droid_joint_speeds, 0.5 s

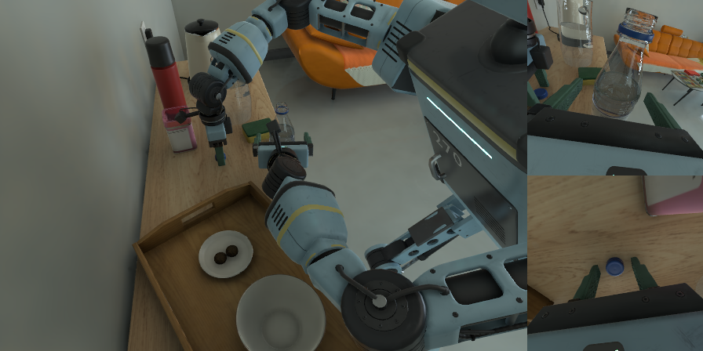R joints -42 136 46 84 -71 61 -152, 570 -351 15, 0 1 -100, 4 -100 -1, 56. L joints 101 2 -92 85 131 -21 118, 404 -263 110, -21 -95 -25, -98 21 0, 110. Torso joints 371. Camera 548 367 615, -10 -71 -70, -98 19 -5

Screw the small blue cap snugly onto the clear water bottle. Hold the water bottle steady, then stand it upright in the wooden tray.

[0.00, 0.00, 0.00, 0.00, 0.00, 0.00, 0.00, 1.00, 0.00, 0.00, 0.00, 0.00, 0.00, 0.00, 0.00, 0.54, 0.000]
